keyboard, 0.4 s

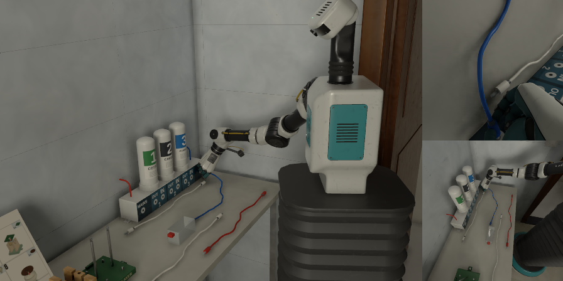R -61 796 1838, -39 69 61, -41 46 -78, 3, tips 19 34 106, 18 59 108, 7 45 63, -10 43 56, -22 42 51. Base. Camera 1646, -1 33 95, 100 4 0

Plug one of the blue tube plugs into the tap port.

> a6 r2 w3 x3
